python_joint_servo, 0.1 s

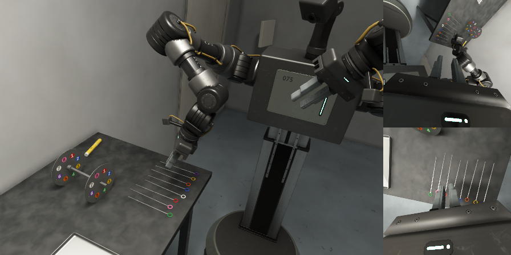R joints 120 28 -136 129 -73 -6 69, 455 -351 995, 17 -38 -91, -93 -38 -1, 11. L joints 123 20 -81 88 -67 45 -157, 476 -9 1333, -11 -61 -79, 37 -76 53, 22. Torso joints 763. Camera 1127 -26 1576, -81 -31 -50, -41 91 9
right.servo_j([2.094, 0.495, -2.374, 2.243, -1.280, -0.111, 1.208])
right.gripper.move(0.011)
left.servo_j([2.146, 0.341, -1.416, 1.535, -1.171, 0.781, -2.735])
left.gripper.move(0.022)
torso.move(0.763)

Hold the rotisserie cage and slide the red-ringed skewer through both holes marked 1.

right.servo_j([2.007, 0.402, -2.415, 2.136, -1.294, -0.080, 1.342])
left.servo_j([2.145, 0.341, -1.415, 1.536, -1.171, 0.780, -2.734])
